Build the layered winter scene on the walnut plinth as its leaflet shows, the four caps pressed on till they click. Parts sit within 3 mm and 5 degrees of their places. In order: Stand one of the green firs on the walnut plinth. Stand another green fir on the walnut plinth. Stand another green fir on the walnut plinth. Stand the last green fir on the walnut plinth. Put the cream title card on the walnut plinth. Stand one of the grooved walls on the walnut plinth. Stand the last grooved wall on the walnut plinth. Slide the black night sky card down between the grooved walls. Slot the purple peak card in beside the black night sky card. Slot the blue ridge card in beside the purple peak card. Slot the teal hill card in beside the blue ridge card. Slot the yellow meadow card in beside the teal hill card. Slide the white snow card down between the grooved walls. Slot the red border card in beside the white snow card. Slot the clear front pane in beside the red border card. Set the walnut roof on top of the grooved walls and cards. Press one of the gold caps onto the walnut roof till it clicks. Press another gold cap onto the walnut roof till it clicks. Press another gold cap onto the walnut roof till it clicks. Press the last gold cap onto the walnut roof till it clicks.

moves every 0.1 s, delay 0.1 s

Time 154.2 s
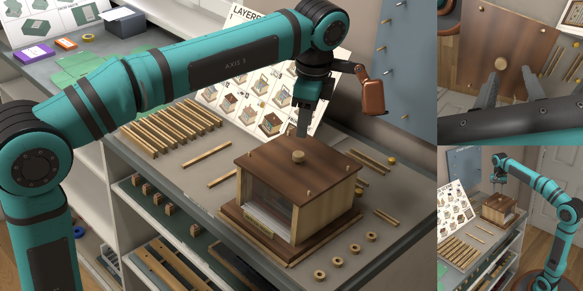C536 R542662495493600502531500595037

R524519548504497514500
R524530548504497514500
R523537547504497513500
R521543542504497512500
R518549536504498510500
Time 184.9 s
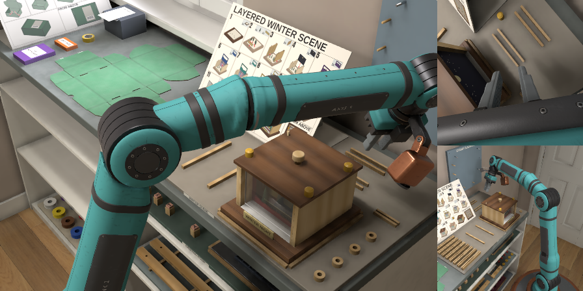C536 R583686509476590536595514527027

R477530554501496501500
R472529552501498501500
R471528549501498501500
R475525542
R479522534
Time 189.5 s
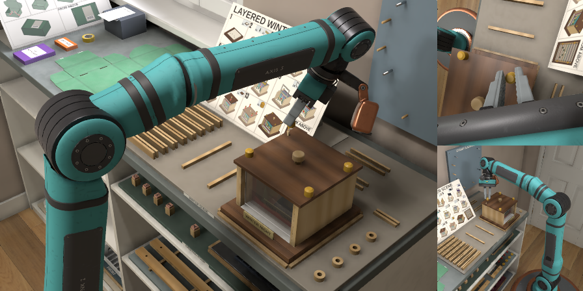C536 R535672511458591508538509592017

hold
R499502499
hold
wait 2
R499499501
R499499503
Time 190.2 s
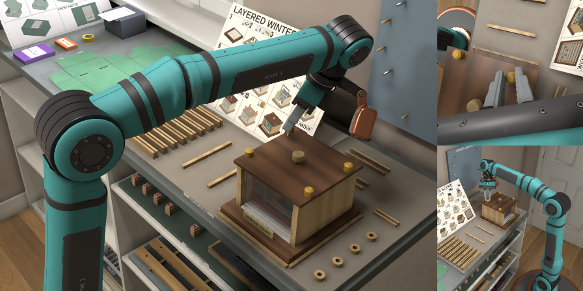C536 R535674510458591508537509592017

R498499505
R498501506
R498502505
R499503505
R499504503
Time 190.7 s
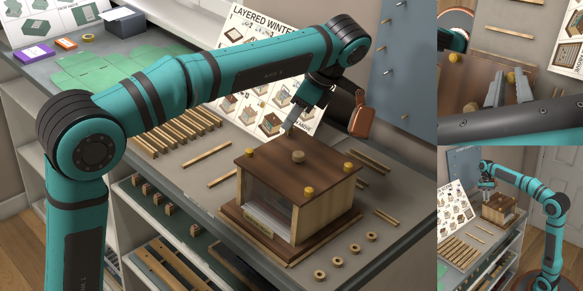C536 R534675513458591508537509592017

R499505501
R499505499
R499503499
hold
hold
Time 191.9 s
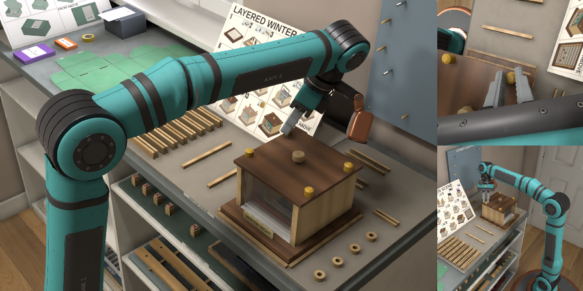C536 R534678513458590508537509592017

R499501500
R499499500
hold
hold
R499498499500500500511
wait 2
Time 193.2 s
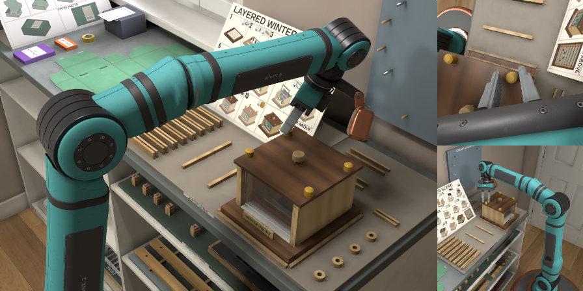C536 R534675513459591508537509592028

R502473498498500485500
R500469497496500482500
R493462490496500480500
R484457482496500480500
R478457476497500483500
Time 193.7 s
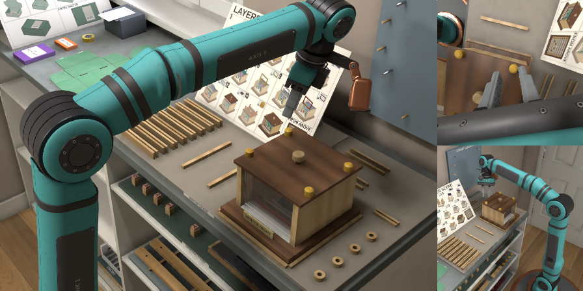C536 R534663512481598503539505592028

R477462476498500486500
R482472481499500490500
R487481487499500494500
R492489493499500497500
hold
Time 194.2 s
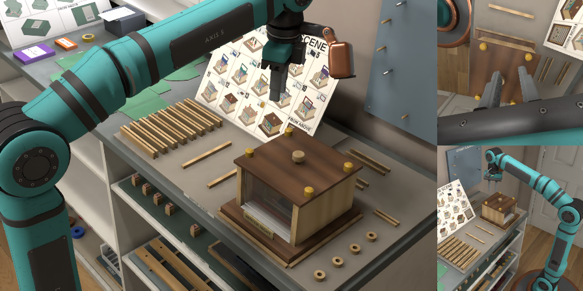C536 R527650504498600501540500592028

hold
hold
hold
hold
hold
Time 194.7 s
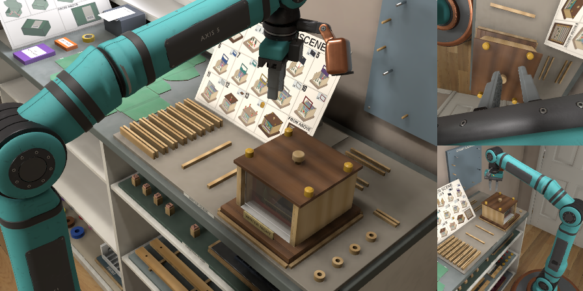C536 R526649503499600500540500592028

hold
hold
hold
hold
hold
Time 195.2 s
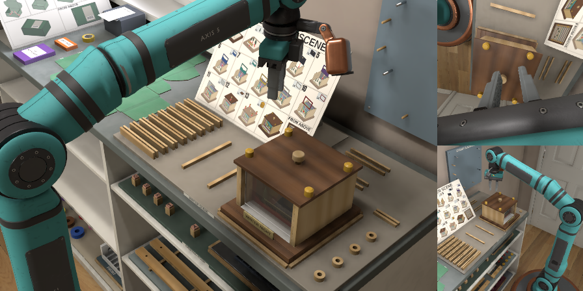C536 R526649503499600500540500592028

done
